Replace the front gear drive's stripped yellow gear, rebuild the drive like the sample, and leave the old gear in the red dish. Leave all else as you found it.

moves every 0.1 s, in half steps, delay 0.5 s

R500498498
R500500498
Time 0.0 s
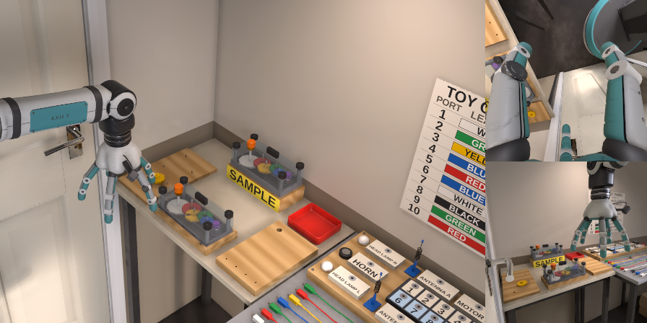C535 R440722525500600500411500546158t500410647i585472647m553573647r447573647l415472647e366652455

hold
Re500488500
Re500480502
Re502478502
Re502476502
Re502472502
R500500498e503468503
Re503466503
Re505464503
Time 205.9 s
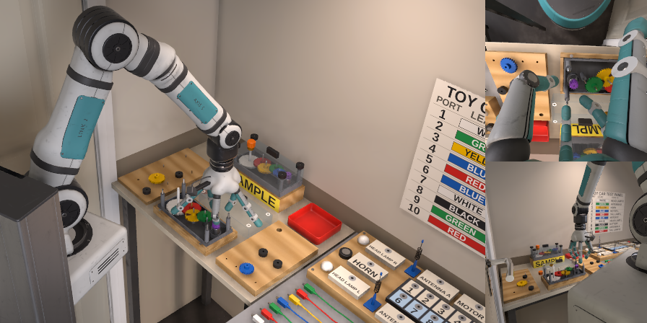C535 R496754553501600499530501596049t500467646i611464631m519526647r481527646l390464632e440618511

R500540498
R500532498
R500516498
hold
R500498498
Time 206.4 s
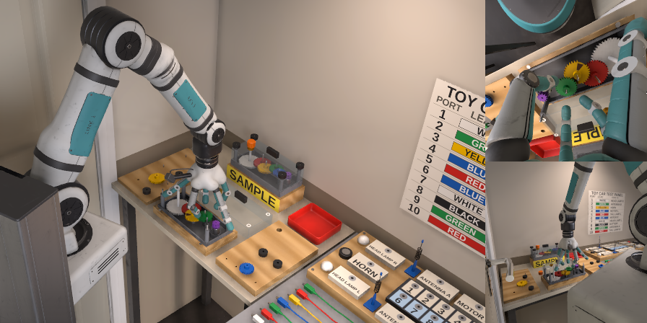C535 R490764564501600499558500582049t500467646i611464631m519526647r481527646l390465632e442621519

hold
hold
hold
hold
Rt500502500i502499498m499498500r500499500l497499497
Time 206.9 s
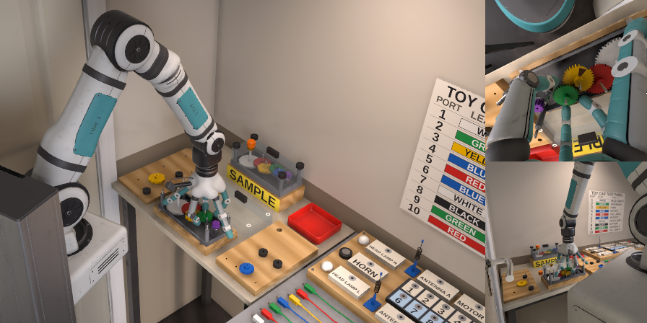C535 R490769564500600500558500582049t500467646i611464631m519526647r481527646l390465632e446624522

Rt500505500m497496500r502497500
hold
Rt500505500m497496500r502497500
Rt500504500m497496500r502497500
Rm498497500r502497500
Rt500499500m500499500r502497501
Rt500504498m498497498r501499499l498499498
R500500498t500509496i498501502m495493496r503496497l501500500
Rt500512495i494502505m494492496r505494496l504501503
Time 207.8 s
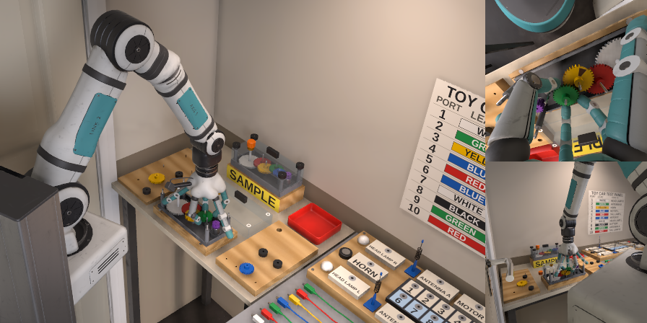C535 R490769564500600500558500582040t500473646i612463630m516522647r483524646l390464632e446624522

Rt500509496i492503507m496493497r504495497l506502505
Ri492503506m496493497l505502504
Ri495501503l503501502
Ri498500502r503495498
hold
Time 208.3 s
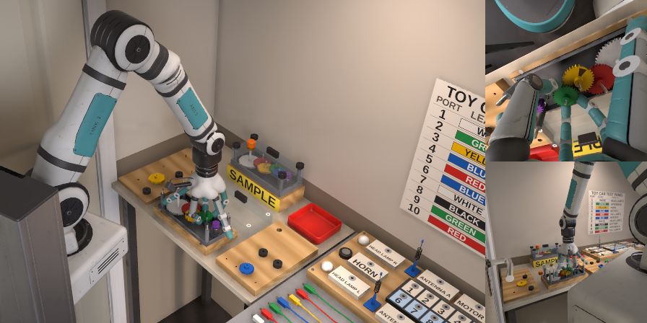C535 R490769564500600500558500582035t500475646i610464632m515521646r484521646l393465635e446624522

hold
R500494498i500501500l498499498
R500480498i497501502
R500466498
R500456498
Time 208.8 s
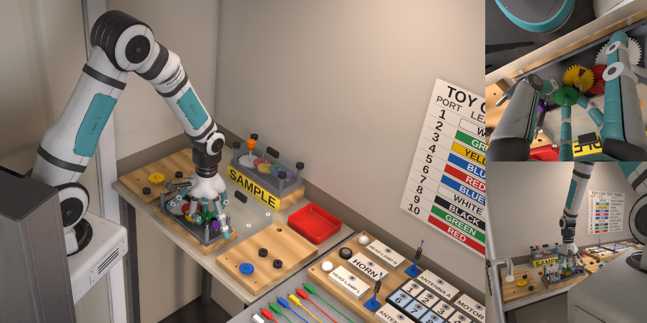C535 R490769564500600500558500582035t500475646i599468641m515521646r484522646l403469642e446624522

R501454494
R508456482500494502500
R517460465500488502500
R530470440500478500500
R539482419500470500500
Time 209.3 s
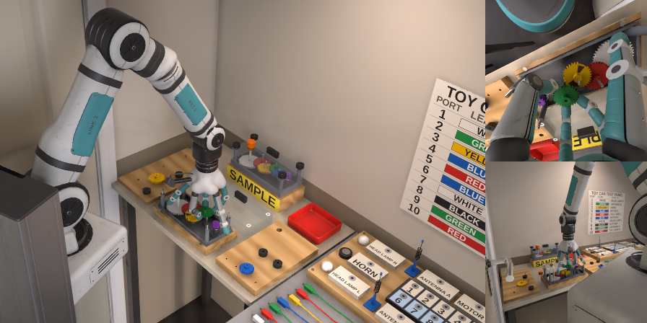C535 R490763564501600500558500582035t500475646i597468642m515521646r484522646l405469643e443622519

R545496410500466500500m495492496r504494497
R545512410498464500500t500510496m495491496r504493497
R542534415498464498500t500511495m494490495r505492496
R537554426500466498500t500512494
R524566450500470500500
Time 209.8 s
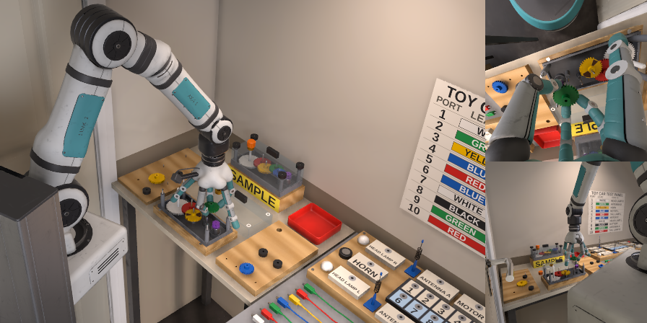C535 R495754554500600500546500589035t500475646i597468642m515521646r484522646l405469643e439618512

R512566473498478498500
R504554489498488498500
R501536496
R500516498t500510496m495491496r504494497
Rt500508497m496493497r503495498
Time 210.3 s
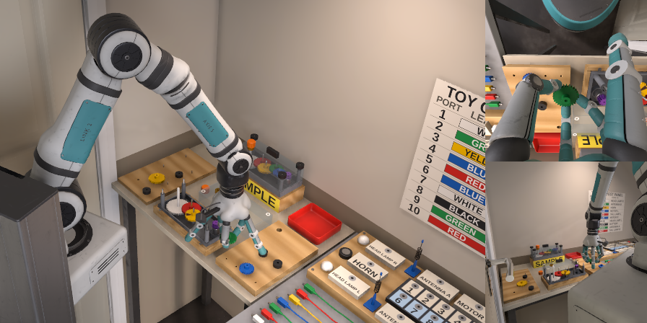C535 R507765531499600501513499599035t500475646i597468642m515521646r484521646l405469643e450621506

Rt500508496m496492496
Rt500508496m496493497
Rt500506498m497495498r503497499l496499498
Rt500502500m499499500r501499500l499500499
Rt500499500m500501500r500500499l501500500
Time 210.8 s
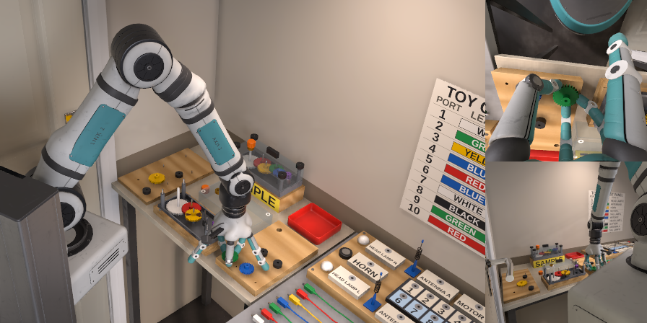C535 R507773530500600500507500600035t500475646i597468642m515521646r484521646l405469643e457625508

Rr499500500l501500501
Rm501501500r499501500
Rt500499500
Rt500496500i503499498m503504500r498503500l498499499
Rt500491500i508498494m506507500r496506500l492497494
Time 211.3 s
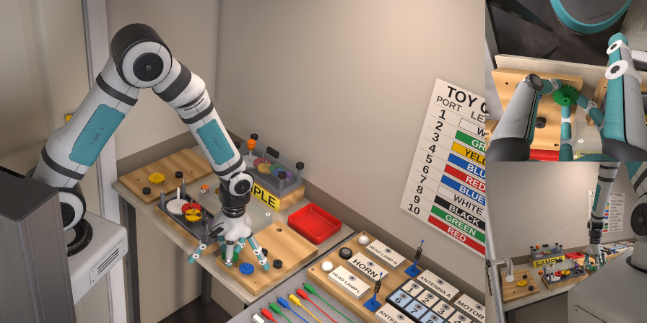C535 R507773530500600500507500600037t500474647i597468642m515521647r484522646l405469643e457625508

Ri509497494m507508500r496506500l492498494
Ri509497493m504505500l489497491
Ri509497492m501502500
Ri507498494l491497493
Rm500499500l494498495
Ri503499498
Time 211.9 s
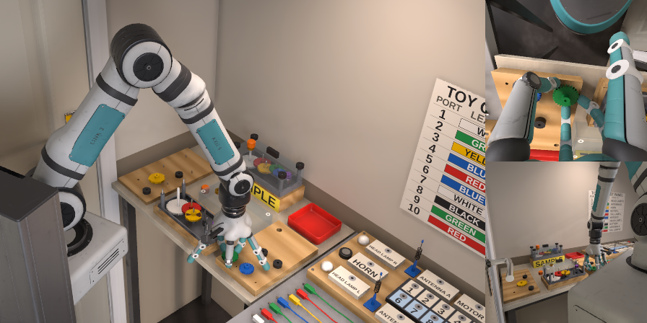C535 R507774530500600500507500600049t500467647i601467639m519526647r481526646l401468641e457625508

R500494498l495498496
R498478498l495498495
R496458501500494500500i501500499l496499496
R492438510500468500500l497499497
R484426520500442500500l498499498
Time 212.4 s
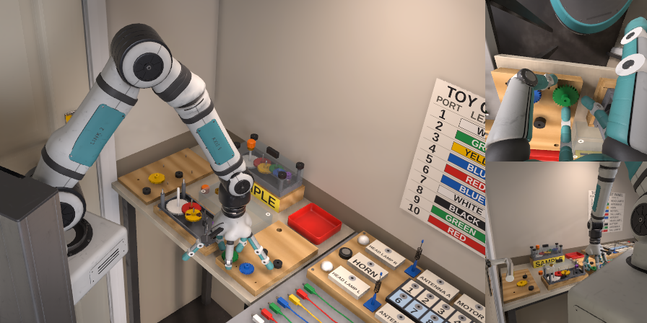C535 R507774530500600500507500600056t500464646i612464630m521529647r479529646l394465635e457625508

R471430537500420500500i502499498
R461442554500406500500l496499496
R453456566500402502500
R451470573500400502500
R449484575500400500500
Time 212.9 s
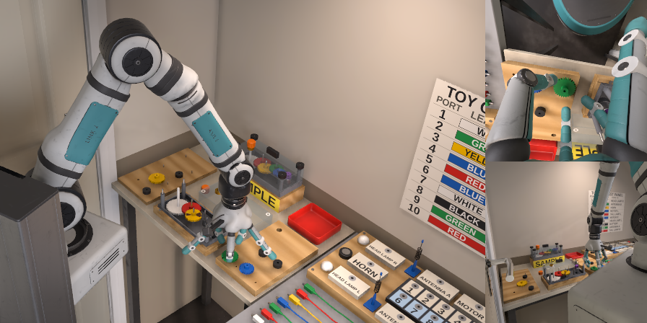C535 R507765531500600500497500600056t500464646i611464631m521529646r479529646l391464632e450621506

R447496573500402502500l497499497
R448512571502402502500
R455528565502406502500
R466550549502422502500
R478564530502444500500
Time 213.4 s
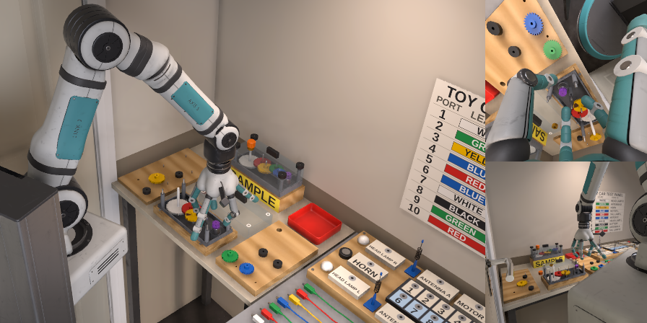C535 R494750548500600499416501554056t500464646i613463629m521529646r479529646l389464631e435616507

R490562512502472500500
R498552502
R500542498
R499532496
R499518496
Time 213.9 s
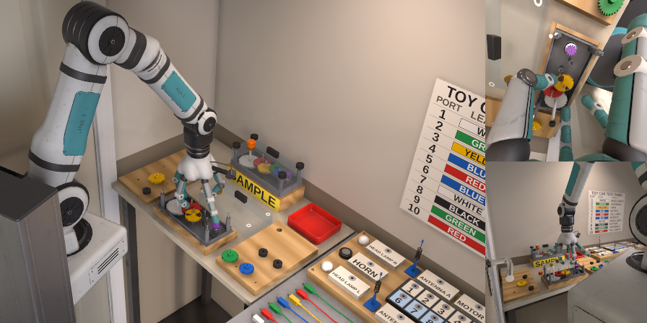C535 R482758565500600500404500473056t500464646i613463629m521529646r479529646l388464630e438619518

hold
hold
hold
hold
hold
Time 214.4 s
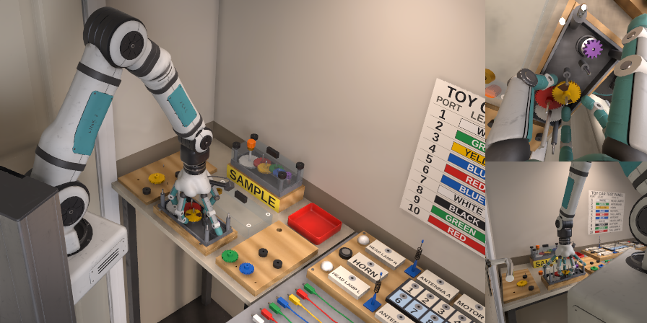C535 R482770566500600500406500466056t500464646i613463629m521529646r479529646l388464630e443624524

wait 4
R502498498
hold
hold
Rr500501500l499500499
Rt500504500m498497500r502498500
Rt500505500m497496500r502497500
Rt500505500l498499498
Rt500505500m497496500r502497500
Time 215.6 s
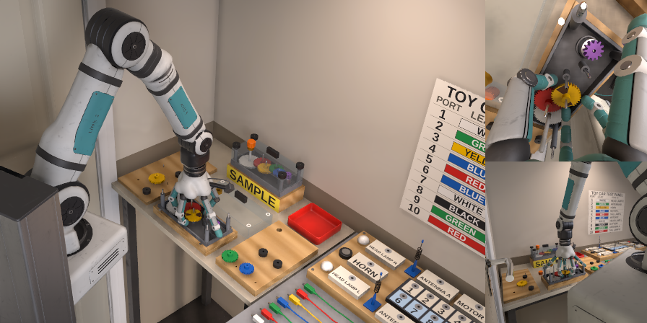C535 R482771566500600500406500466056t500464646i613463629m521529646r479529646l389464631e443624524

Rm497497500r502497500
Rr502497500
Rt500501500m499500500r501499501
Rt500506498i499501501m497496498r502497499l500500499
Rt500511495i496502504m495492496r505494497l503501503
Rt500514494i493502506m493490495r506491495l506502505
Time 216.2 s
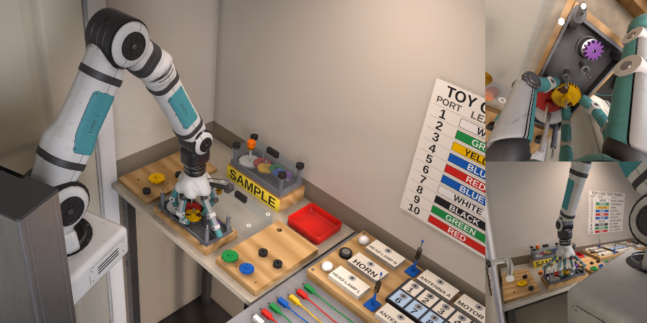C535 R482771566500600500406500466044t500471647i613463629m518524647r482525646l388464630e443624524

Rl506502505
Ri494502505m493490495r506492496l506502505
R500500498i494502505l506502505
Rt500513494i494502505
Ri494502504
R500498498
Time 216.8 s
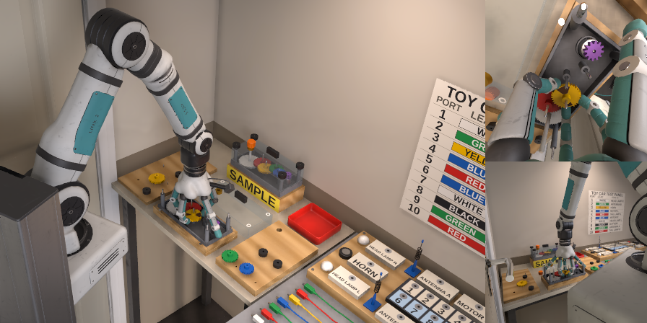C535 R482771566500600500406500466041t500472646i607465634m517523646r483524646l394466635e443624524

R500488498
R500470498i497501502m494490495
R500458498i496501503
R500454498
R502450500498502500500i499500500
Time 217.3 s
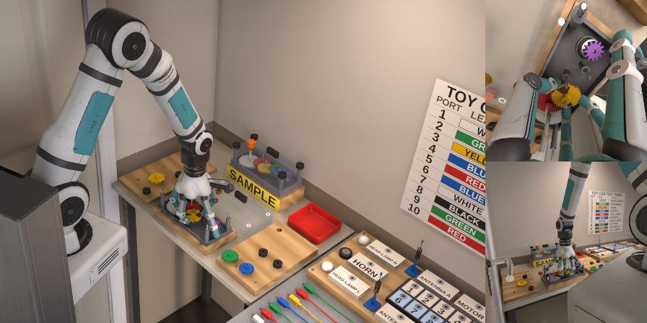C535 R482771566500600500406500466041t500472646i600468640m516523646r483524646l400467640e443624524

R506446499498506500500i503499498
R525440501500524500500
R549432501500550502500i500501500
R575438504500570502500i500501500
R592454506500578500500
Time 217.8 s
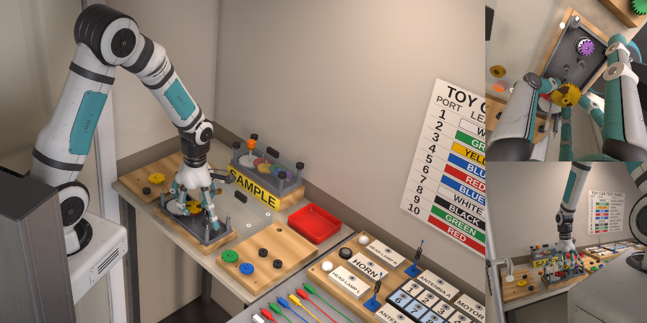C535 R482762566500600500406500466041t500472646i596469643m516523646r483524646l400468640e439620519

R602468506500582500500i499500500
R606480505500582500500
R606490505500582498500i497500501r506491496
R606496507500582498500i496501502m495489495
R606504507500582500500
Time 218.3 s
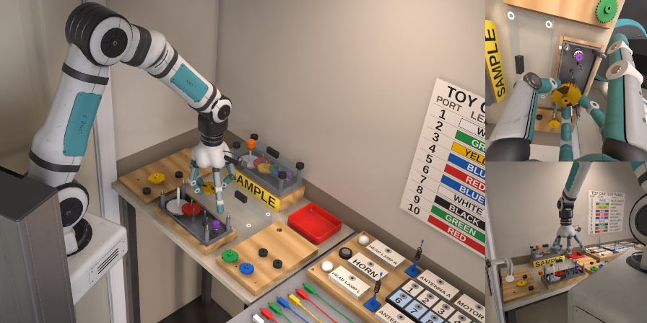C535 R497745568500600500401500516041t500472646i597469642m516523646r483524646l400468640e439618514

R606512505500582500500i496501502
R604520506500582498500
R602526506500582498500
R598536507500582498500i498501501
R594546506502582498500
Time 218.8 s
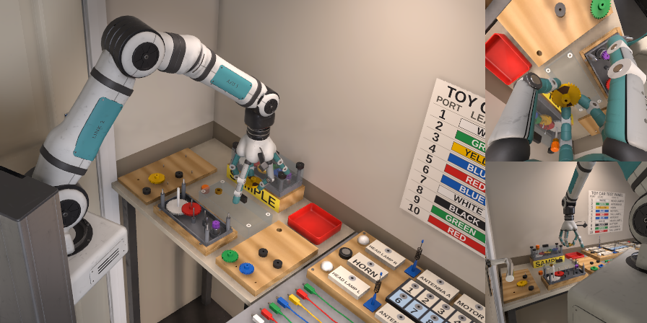C535 R527743570499600500442499582041t500472646i593470643m517523646r483524646l400468640e456628520

R579560505502580498500
R562570504500576498500
R542568503500556498500
R523556501502530498500
R508534500502512498500
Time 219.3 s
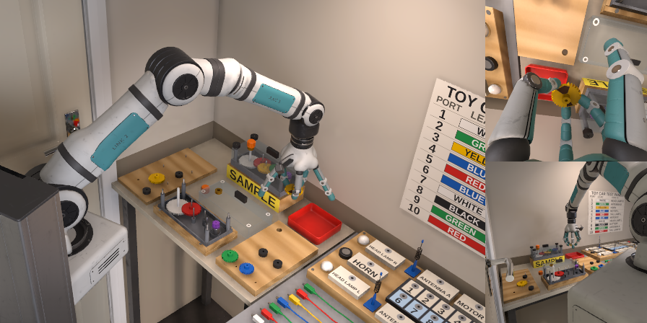C535 R555752573499600500518500598041t500472646i590471645m517522646r483524646l400468640e475648526

hold
hold
hold
R498498498
hold
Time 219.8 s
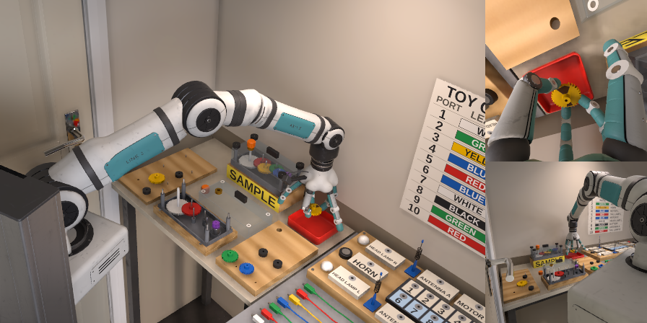C535 R566768573499600500558501582041t500472646i590471645m517522646r483524646l400468640e484665528

R498498498
hold
Rm494490496
hold
hold
R496496501
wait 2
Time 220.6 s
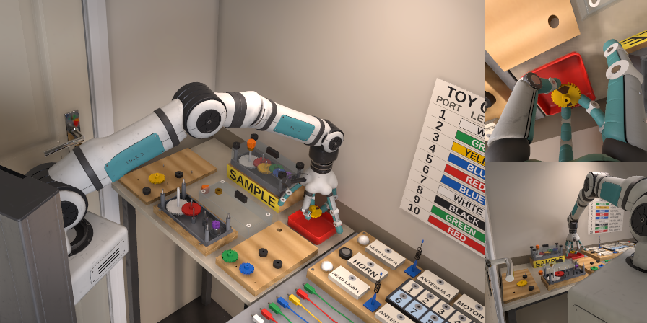C535 R566768573500600500558500582041t500472646i590471645m517522646r483524646l400468640e484665528

R498500498
R500512498500502500500
R502524500
R502528500
R500528500
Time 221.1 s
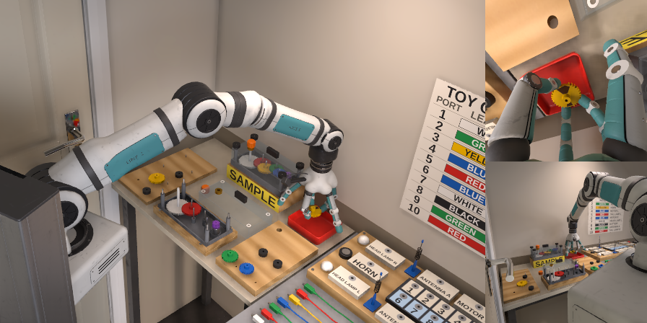C535 R566768574500600500558500582041t500472646i590471645m517523647r483524646l400468640e484665529

R498524498
R498522498
R498512498
hold
hold
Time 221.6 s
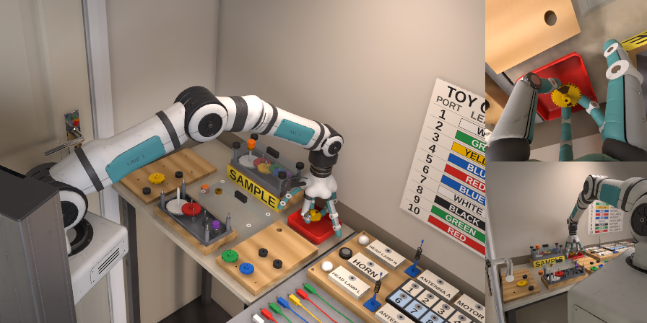C535 R566773574499600500558500581041t500472646i590471645m517523647r483524646l400468640e485668529

Rt500510496m495492496r504493497
Rt500503499m498497499r501498499
Rt500499500m500501500r500501500
Rm501501500
Rr500501500
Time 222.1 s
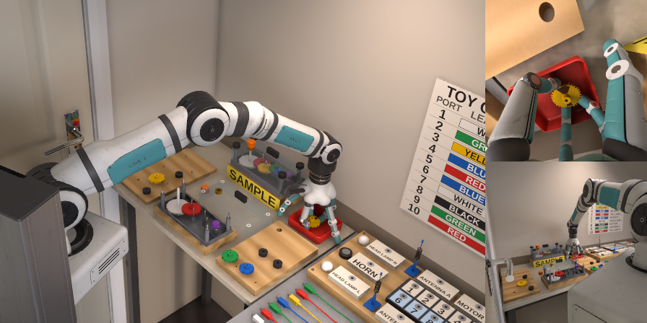C535 R566778574500600500558500581041t500472646i590471645m517523647r483524646l400468640e486671530

Rt500500499m501501500r499501500
Rt500498500m501502500r498502500
Rt500498500m502502500
Rm501501500
hold
hold
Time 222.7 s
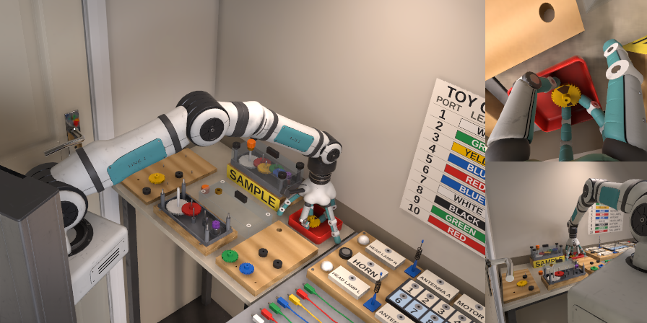C535 R566778574500600500558500581044t500470647i590471645m518524647r482525646l400468640e486671529

R498496500
R498492500
R498476498
R496456499t500499500i505498497l497499498
R494430499500498498500i513496492m500501500l493498495
R488410503500494500500i513496492l494498495
R475400508500488500500i513496492l495498496
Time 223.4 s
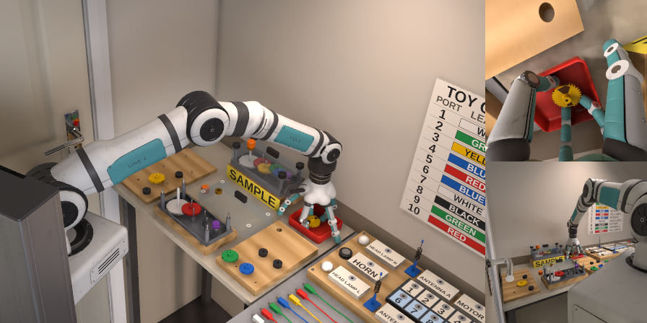C535 R567777574500600500558500581048t500469646i590471645m519526647r481527646l400468640e486671530

R464402512500484500500i510496492l496499497
R448408516500480500500i509497493
R437416520500478500500l496499496
R428424524500478502500i504499496l496499496
R420434526498480502500
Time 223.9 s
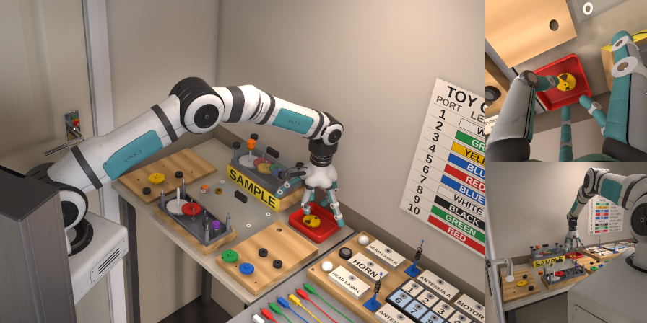C535 R564758575500600500554500584049t500468646i603467637m519526647r481527646l396466637e480658528

R412444528498480500500l497499497
R408454531500478500500
R405462532500478502500i502499498
R403470532500478502500i502499498
R403478534500480502500
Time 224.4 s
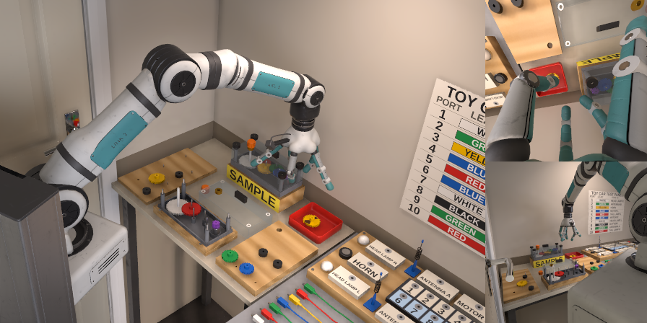C535 R546736580500600500537500593050t500468646i610464631m519527647r481527646l393466635e466640526

R401484534500480502500
R399490533500478500500
R399496533500478500500
R401504532500478502500
R403512532498480502500
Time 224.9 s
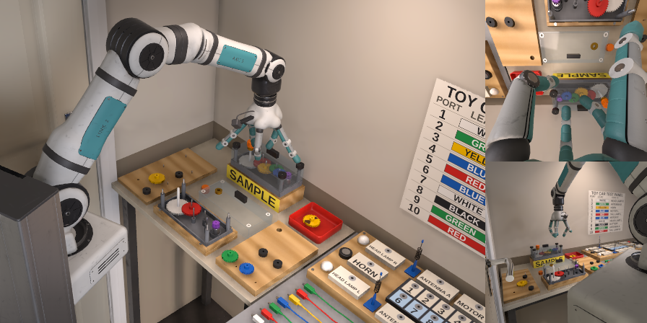C535 R520727589501600500517500599050t500468646i608465633m519527647r481527646l394466635e450627525

R403518532500480502500
R403524532500478502500
R407534531500478502500
R410542530500480500500
R416552527500480500500
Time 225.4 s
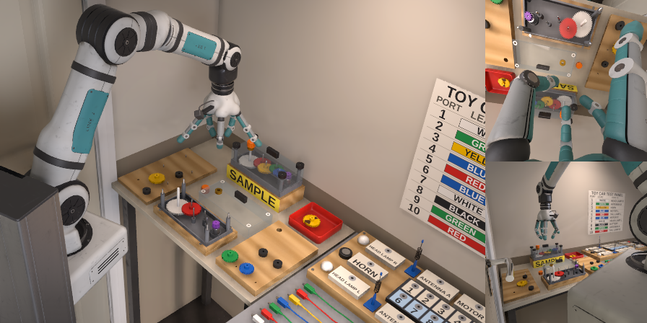C535 R495727598501600500498500600050t500468646i608465633m519527647r481527646l394466635e439622524

R421562524502478502500
R433572521502478502500
R443580519500480502500
R458586514500482502500
R471586507502484500500
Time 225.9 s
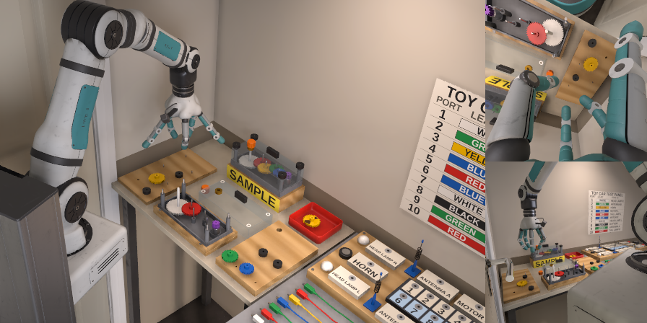C535 R466738608501600499476501597050t500468646i608465633m519527647r481527646l394466635e430622529

R482570502502490500500
R492550500
R498524498
hold
hold
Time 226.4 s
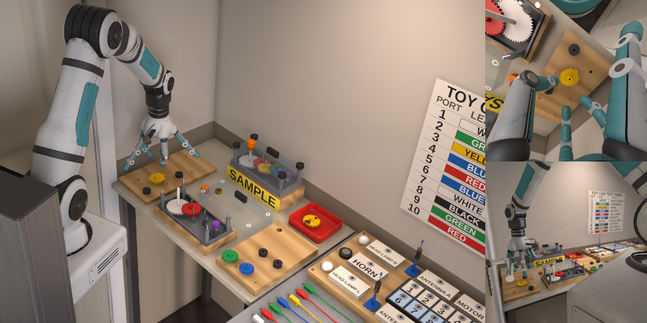C535 R452761613500600500459500591050t500468646i608465633m519527647r481527646l394466635e429629541

R502498498
hold
hold
hold
hold
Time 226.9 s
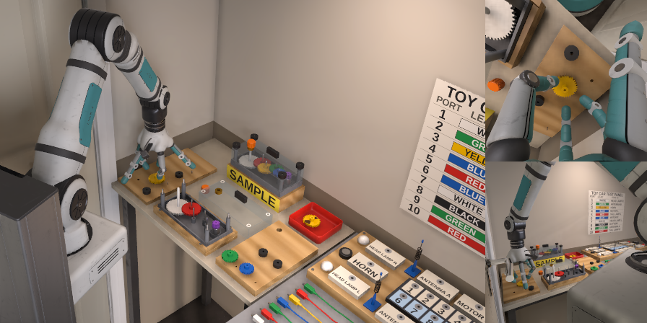C535 R451768613500600500457500590050t500468646i608465633m519527647r481527646l394466635e429632545

hold
R503498497
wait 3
R502514498t500496500m502503500r498503501
R503530497t500495500
R503534497t500496500m502503500
R502526498i504499496r499501500
R500514498
R500504498i503499498
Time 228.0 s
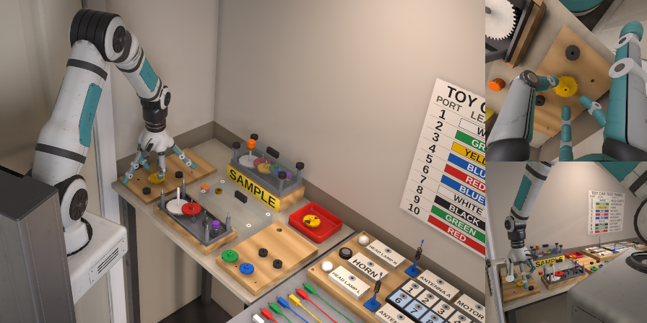C535 R451768613500600500457500590050t500467646i608465633m519527647r481527646l394466635e430633546

Ri505499496
Ri504499496
R502498498t500502500i503499497m499498500r501498500l493497494
Rt500505500m497496500r503496500
Rm497496500r503496500
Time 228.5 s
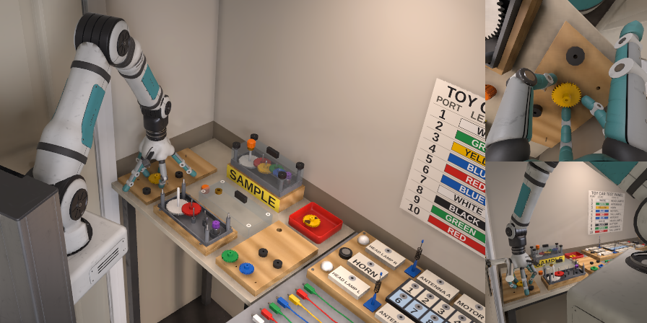C535 R451776613500600500457500590058t500463647i608465633m522530647r479530647l394466635e431636549

Rt500505500m497496500r503496500
Rt500505500m497496500r503496500
Rt500501500m499499500r501499500
Rt500504498i499500501m497496498r503496498l499500499
Rt500509496i494502505m495493496r505493496l502501502
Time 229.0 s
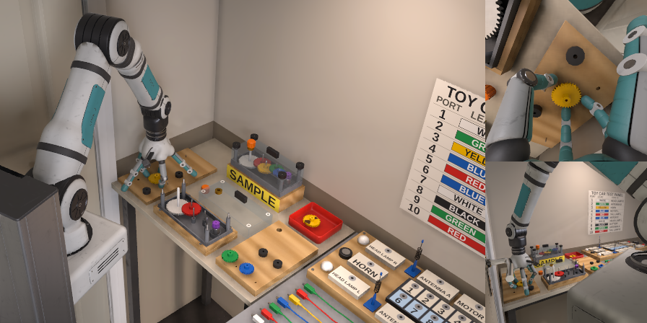C535 R451776613500600500457500590054t500465646i613464629m521528647r479528647l391464633e431636549

Rt500513494m493490495r507490495l505502505
Rt500512495i494502505l507502506
Ri494502505l507502506
Ri494502505r506492496l506502505
Ri494502504
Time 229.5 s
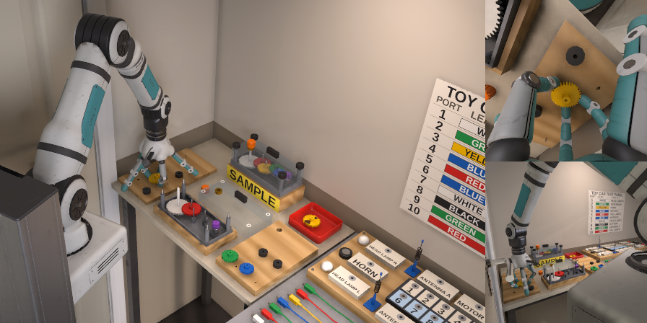C535 R451776613500600500457500590042t500471646i611464630m517524646r483523646l390464632e431636549

Ri494502504l503501502
R502494498i493502504
R501478496500498500500i493502504
R503458493500492500500i493502504
R511436483500474500500i494502503
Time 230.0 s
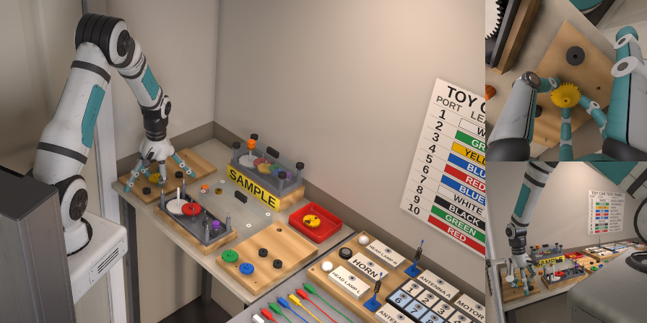C535 R451776613500600500457500590041t500472646i602467638m517523646r484523646l398467639e431636549

R520422469500456500500
R530422450500442502500
R539432436498436500500
R549444426498436500500
R552458419500434500500
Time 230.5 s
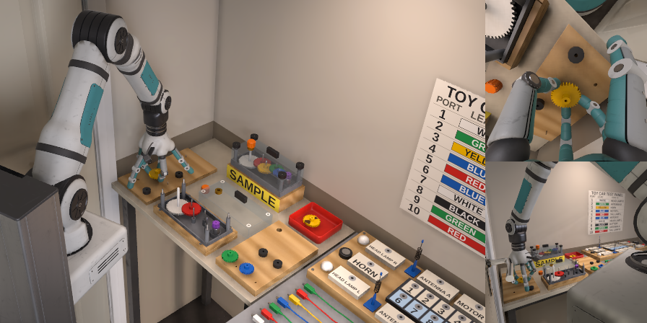C535 R452769612500600500452500588041t500472646i593470643m517523646r484523646l403468642e430634546

R555472414500434500500
R556482412498434498500
R556496412498434498500
R555510414500436500500
R548530424500438500500
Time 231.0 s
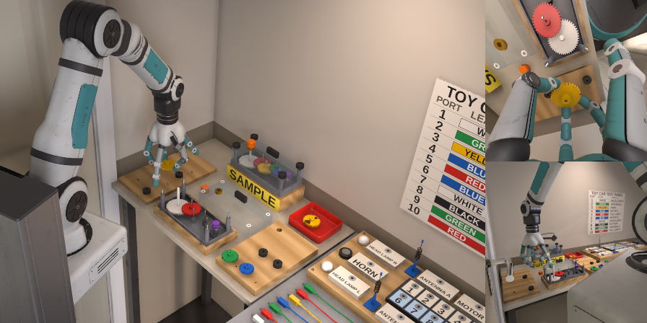C535 R464750594500600501410499543041t500472646i590471644m517523646r484523646l403468642e430620525

R539546436500444498500
R524550460500464498500
R510542481498486498500
R501524494498496498500
hold
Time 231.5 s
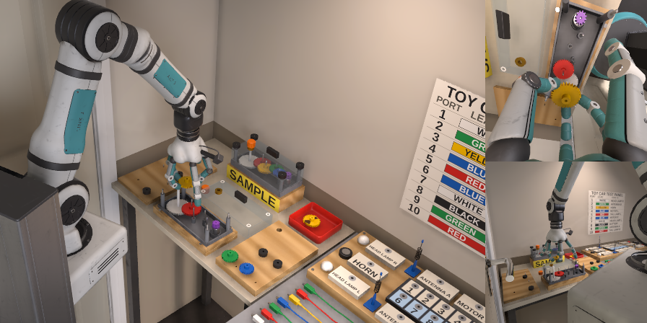C535 R479752571499600501402499483041t500472646i590471644m517523646r484523646l403468642e433617515

R500498498
hold
hold
hold
hold
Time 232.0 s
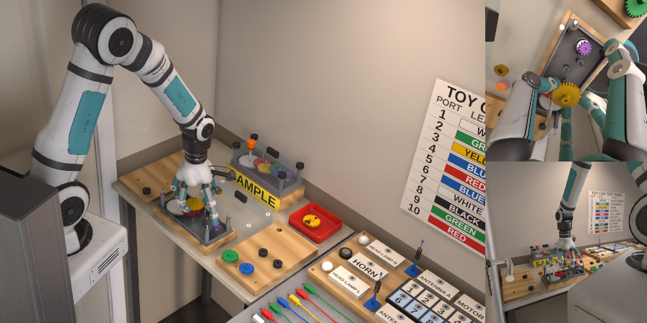C535 R482761566500600499406500466041t500472646i590471644m517523646r484523646l403468642e438620518

hold
R500500500
R500504500
R500506498
R500506498
R499504496
R497504497
Ri499500501m493492496r505491496
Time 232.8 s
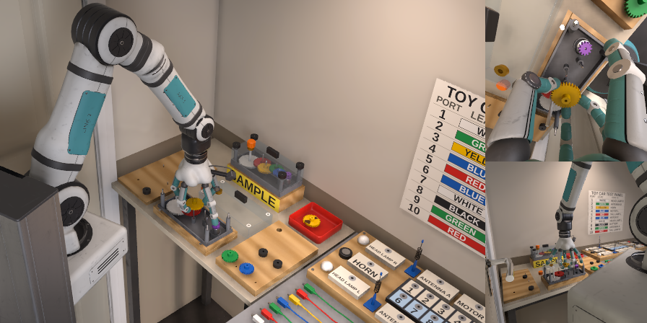C535 R482761566500600499406500466041t500472646i590471644m517523646r484523646l403468642e439620519

R500504498
hold
hold
R500502498
R500500500
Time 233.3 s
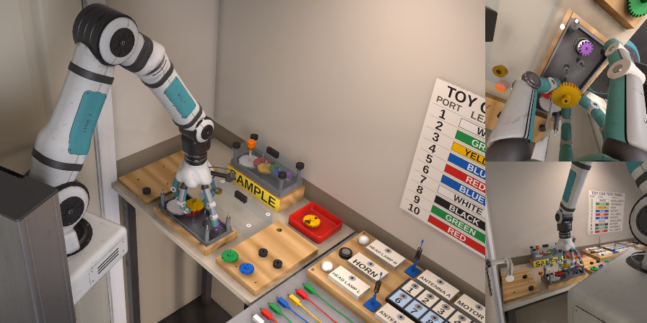C535 R482762566500600500406500466040t500472646i590471645m517523646r484522645l403468642e439620519

R498500500
hold
R497502497
R497500495
hold
R501498496
R503500495
